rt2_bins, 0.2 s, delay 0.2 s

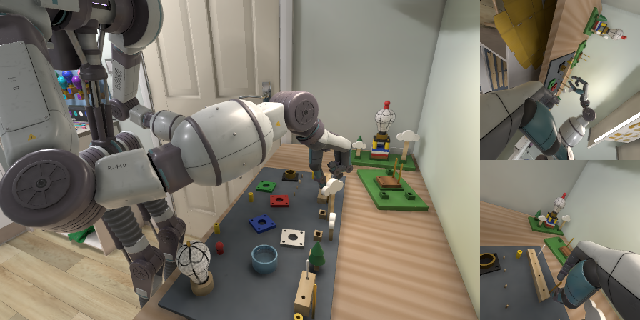R 693 -60 81, 6 5 -100, 81 58 8, 9, tips 22 38 153, 23 78 155, 9 55 93. L 319 127 146, 30 -72 62, -69 29 66, 119, tips 21 14 152, 30 -130 154, 6 -130 154. Base. Camera 632 -689 415, -26 88 -40, 96 25 -7

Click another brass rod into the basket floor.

0 128 128 128 128 128 128 236 128 128 128 128 128 128 128 128 128 128 128 128 128 128 128 0 128 128 128 128 128 128 128 128 128 128 128 128
